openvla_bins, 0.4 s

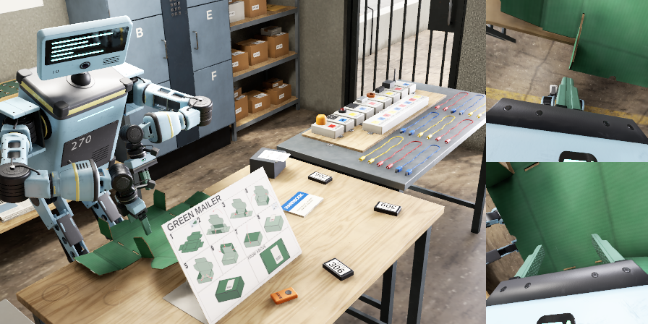R -349 211 1827, 18 78 60, 67 35 -66, 90. L -354 92 2024, 25 93 27, -66 36 -65, 0. Base. Camera 1021, -5 -90 -44

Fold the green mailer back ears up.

134 156 140 125 118 115 209 129 138 131 127 128 128 0 128 128 128
